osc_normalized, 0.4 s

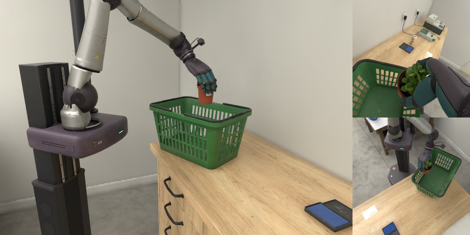R 414 362 346, 18 26 -95, 82 -57 0, 65, tips 15 7 124, 21 86 125, 4 87 125, -12 82 122, -28 83 109. Camera 713 -664 527, -38 88 -28, 92 40 0

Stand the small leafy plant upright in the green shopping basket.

[-0.248, 0.472, -0.051, 0.014, -0.005, 0.257, -0.03, 0.000, 0.000, 0.000, 0.000, 0.000, 0.000, 0.000, 0.000, 0.000, 0.000, 0.000, 0.000, 0.000, 0.000, 0.000]
